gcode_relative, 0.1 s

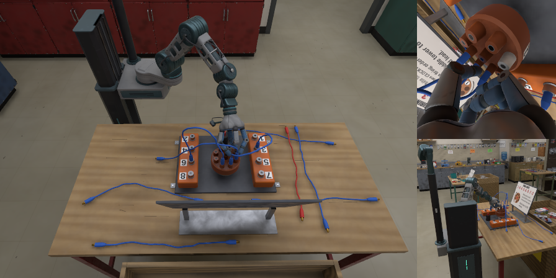R 513 -550 156, 13 -75 -64, 98 21 -5, 28, tips 0 -26 157, -15 0 130, 0 20 157, 23 0 97. Base. Camera 390 -1143 990, 1 62 -78, 100 -1 0

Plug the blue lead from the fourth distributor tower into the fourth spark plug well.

G91 G1 X-1.8 Y11.6 Z3.6 A0.0 B0.0 C0.0 S27.6
